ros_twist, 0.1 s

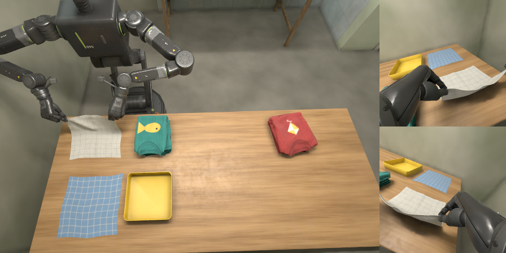R 445 -178 133, 15 37 -92, 99 -3 15, 0, tips 11 42 125, 17 51 126, 6 45 63, -10 43 56, -22 42 51. L 453 55 134, 12 -49 -87, -99 3 -15, 0, tips 15 -41 125, 17 -51 125, 7 -45 63, -10 -43 56, -22 -42 51. Base. Camera 969 443 1074, -42 2 -91, 7 100 -1

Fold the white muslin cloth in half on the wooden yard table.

right_twist: {linear: {x: 0.073, y: -0.003, z: 0.003}, angular: {x: 0.00, y: 0.19, z: 0.00}}
right_gripper: {position: 0.001}
right_thumb: {thumb_x: 0.000, thumb_y: 0.000, thumb_z: 0.000}
right_index: {index_x: 0.000, index_y: 0.000, index_z: 0.000}
right_middle: {middle_x: 0.000, middle_y: 0.000, middle_z: 0.000}
right_ring: {ring_x: 0.000, ring_y: 0.000, ring_z: 0.000}
right_little: {little_x: 0.000, little_y: 0.000, little_z: 0.000}
left_twist: {linear: {x: 0.061, y: -0.008, z: 0.005}, angular: {x: 0.13, y: 0.28, z: 0.03}}
left_gripper: {position: 0.000}
left_thumb: {thumb_x: 0.000, thumb_y: 0.000, thumb_z: 0.000}
left_index: {index_x: 0.000, index_y: 0.000, index_z: 0.000}
left_middle: {middle_x: 0.000, middle_y: 0.000, middle_z: 0.000}
left_ring: {ring_x: 0.000, ring_y: 0.000, ring_z: 0.000}
left_little: {little_x: 0.000, little_y: 0.000, little_z: 0.000}
cmd_vel: {linear: {x: 0.000, y: 0.000}, angular: {z: 0.00}}
